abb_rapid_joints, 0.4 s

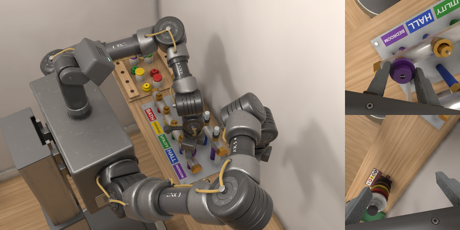R joints 154 43 -131 122 -75 41 -153, 405 -335 387, 0 0 -100, 76 65 0, 110. L joints 104 -14 -108 102 -66 9 159, 378 -77 128, 0 0 -100, 73 68 0, 41. Torso joints 736. Base. Camera -54 -722 1422, 28 51 -81, 87 -50 -1
T_ROB_R: MoveAbsJ [154.4,42.6,-130.8,121.7,-75.1,41.4,-152.5], vmax, fine, tool0;
T_ROB_R: g_MoveTo 110.0;
T_ROB_L: MoveAbsJ [104.0,-13.9,-107.8,102.5,-66.3,8.9,159.2], vmax, fine, tool0;
T_ROB_L: g_MoveTo 40.5;
Set_torso [736.5];
Set_base [0.0,0.0,0.0];

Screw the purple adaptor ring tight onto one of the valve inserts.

T_ROB_R: MoveAbsJ [154.2,42.5,-130.9,121.4,-75.1,41.3,-152.7], vmax, fine, tool0;
T_ROB_L: MoveAbsJ [103.0,-14.1,-108.5,101.9,-66.0,8.2,158.7], vmax, fine, tool0;
T_ROB_L: g_MoveTo 30.8;
